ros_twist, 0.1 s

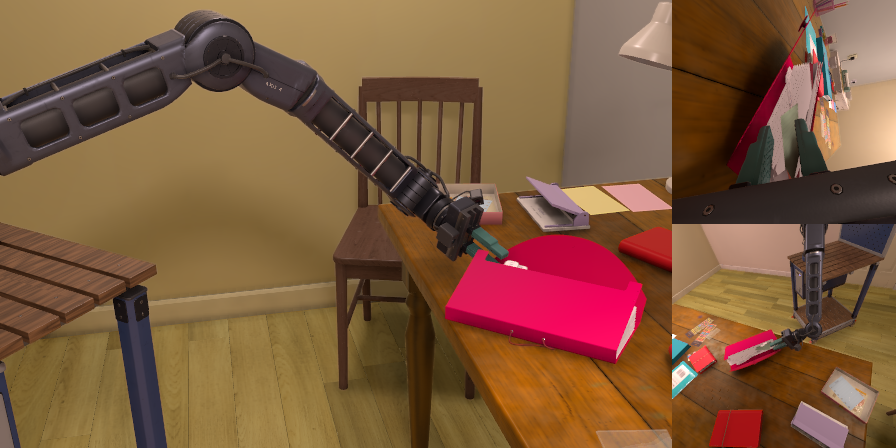R 807 637 59, 90 -26 -35, 32 -16 93, 24. Camera 1287 -644 689, -50 78 -38, 85 53 -4

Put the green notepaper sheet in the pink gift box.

twist: {linear: {x: 0.057, y: -0.019, z: -0.019}, angular: {x: 0.00, y: 0.00, z: 0.00}}
gripper: {position: 0.024}
